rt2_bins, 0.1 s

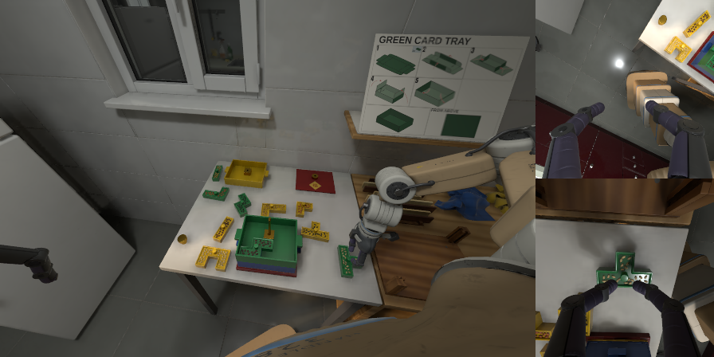R 224 -415 868, 0 0 -100, -83 55 0, 21, tips 0 -19 146, 0 19 147. L 340 264 1166, 0 0 -100, 0 -100 0, 59, tips 0 38 146, 0 -38 146. Base. Head -26 43. Camera 91 -37 1478, 66 -32 -68, -44 -90 0

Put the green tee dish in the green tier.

0 128 128 121 128 128 128 212 128 128 128 128 128 128 128 128 128 128 128 128 134 128 128 128 128 128 128 128 128 128 128 128
